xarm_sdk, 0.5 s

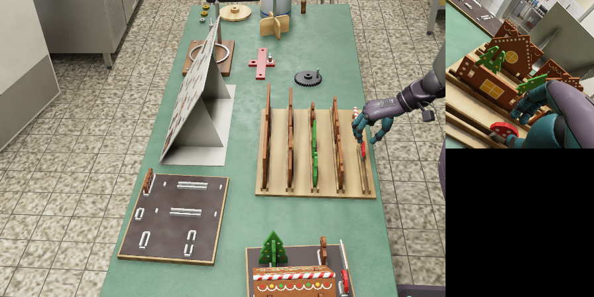R 294 -228 84, 24 0 -97, 97 -1 24, 21, tips 15 29 124, 24 65 126, 6 64 125, -10 40 66, -21 39 59. Base. Camera 521 968 1058, 11 -76 -64, -99 -10 -6
arm.set_servo_cartesian([293.7, -228.3, 83.5, 165.9, -0.2, 89.6])
arm.set_gripper_position(184)
arm.move_thumb(14.9, 28.8, 124.4)
arm.move_index(23.7, 64.7, 125.6)
arm.move_middle(6.1, 64.4, 125.3)
arm.move_ring(-9.7, 39.9, 65.6)
arm.move_little(-21.3, 38.8, 59.5)
base.move(0.0, 0.0, 0.0)

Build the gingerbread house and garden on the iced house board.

arm.set_servo_cartesian([300.4, -228.9, 57.8, 165.9, -0.1, 89.6])
arm.set_gripper_position(27)
arm.move_thumb(15.0, 37.7, 124.4)
arm.move_index(23.8, 53.3, 125.7)
arm.move_middle(6.1, 54.8, 125.3)
arm.move_ring(-9.8, 40.0, 65.7)
arm.move_little(-20.9, 39.1, 59.6)
base.move(-0.1, -0.1, 0.0)
